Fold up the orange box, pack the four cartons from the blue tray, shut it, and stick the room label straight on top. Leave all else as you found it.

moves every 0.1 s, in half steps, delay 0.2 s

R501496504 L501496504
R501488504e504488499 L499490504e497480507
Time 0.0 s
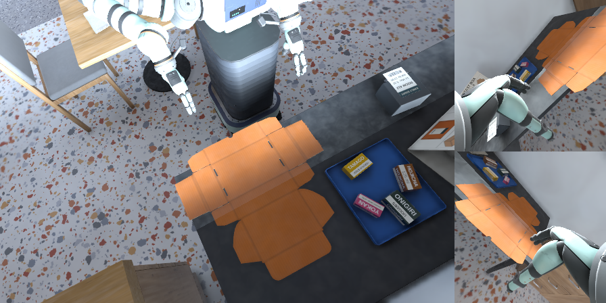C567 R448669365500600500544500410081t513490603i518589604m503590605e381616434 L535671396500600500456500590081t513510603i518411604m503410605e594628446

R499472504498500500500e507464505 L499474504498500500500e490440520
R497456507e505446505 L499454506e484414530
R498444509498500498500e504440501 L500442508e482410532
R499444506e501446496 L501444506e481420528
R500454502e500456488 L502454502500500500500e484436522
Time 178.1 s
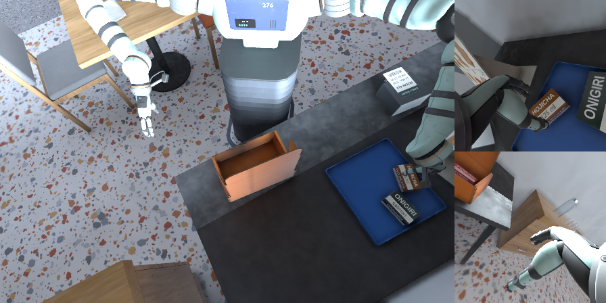C567 R413690357499600491492491401081t513490603i518589604m504590605e378612438 L626703307486599499402486489061t513497605i518423606m504423605e619615367

L498514502
L500522502
L500528502
L500530500
L500528502
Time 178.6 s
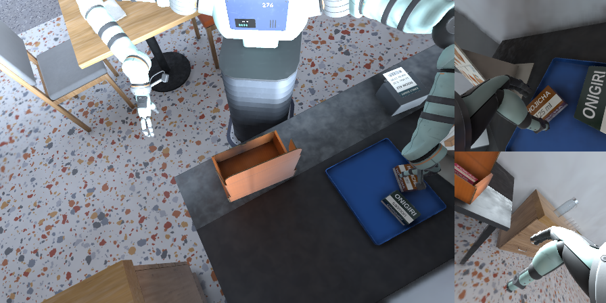C567 R413690357499600491492491401081t513490603i518589604m504590605e378612438 L626708307486599499402486489063t513498605i518423606m504423605e618618366

L500516502
hold
hold
hold
hold
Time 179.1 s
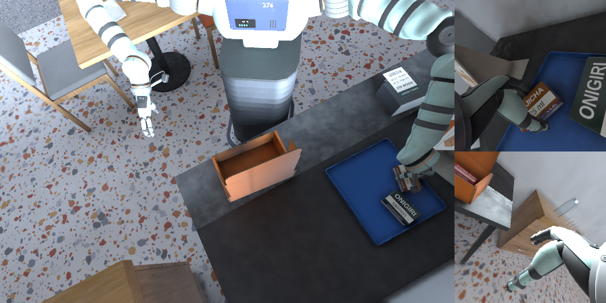C567 R413690357499600491492491401081t513490603i518589604m504590605e378612438 L626714307486599498402486489063t513498605i518423606m504423605e617622364

hold
L501496504
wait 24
Lt500498500i500501500m500503500
Lt500493500i500507500m500509500
Lt500489500i500511500m500512500
Lt500489500i500511500m500510500
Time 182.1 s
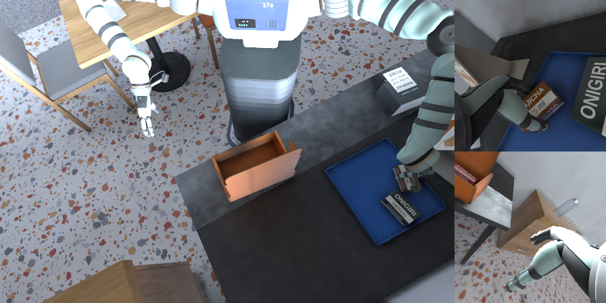C567 R413690357499600491492491401081t513490603i518589604m504590605e378612438 L627714307486599498402486489061t513497605i518423606m504424605e617622364

Lt500497500i500504500m500505500
Lt500501500m499500500
Lt500489499i500507499m500504499
Lt501476495i499514497m500508498
L500492502t502468492i499520496m500511498
L500464502m500511497
L496432503i500521495m500513497
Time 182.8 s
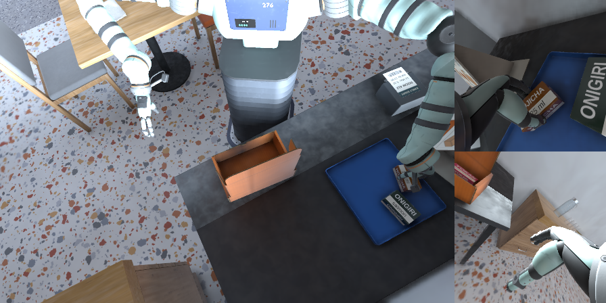C567 R413690357499600491492491401081t513490603i518589604m504590605e378612438 L627714307487599498402486489042t513489605i518434605m503433605e617622364

L485416507500506500500t502473493i500519496m501512497
L467418511500514500500t502477495i500516497m501511498
L442428516500524500500t501481496i499514497m500509498
L420442520502532500500t501484497i499511498m500508498e501466514
L411448524502536500500t501486498i499510499m500507499e496466511
